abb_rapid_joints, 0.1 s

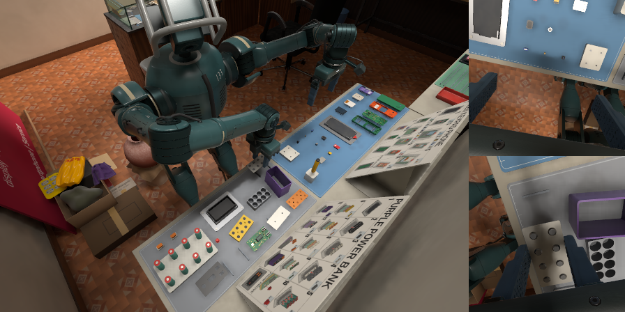R joints 115 4 -108 104 -68 69 1, 347 53 92, 0 1 -100, 100 0 0, 40. L joints 110 73 -79 115 -71 114 -133, 352 336 234, 0 0 -100, 0 -100 0, 110. Torso joints 398. Base. Camera 669 -351 778, -46 40 -79, 66 75 0
T_ROB_R: MoveAbsJ [115.1,4.4,-108.4,103.6,-68.1,69.1,1.0], vmax, fine, tool0;
T_ROB_R: g_MoveTo 40.0;
T_ROB_L: MoveAbsJ [110.2,72.8,-79.3,114.6,-70.7,114.2,-133.4], vmax, fine, tool0;
T_ROB_L: g_MoveTo 110.0;
Set_torso [398.0];
Set_base [0.0,0.0,0.0];

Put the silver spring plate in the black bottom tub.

T_ROB_R: MoveAbsJ [117.1,14.0,-109.3,110.1,-68.1,70.3,-2.3], vmax, fine, tool0;
T_ROB_R: g_MoveTo 34.1;
Set_base [-0.1,0.1,0.0];
